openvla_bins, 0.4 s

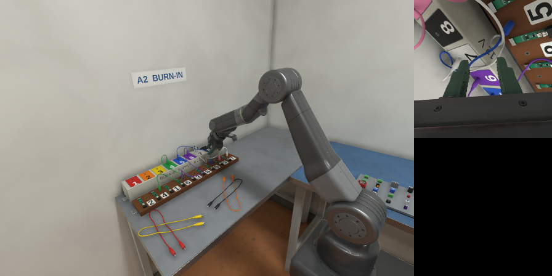R 12 67 1079, -40 60 69, 13 78 -61, 37. Base. Camera 1406, -7 -92 -39

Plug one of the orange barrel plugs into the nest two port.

147 150 99 174 106 38 85 128 128 128
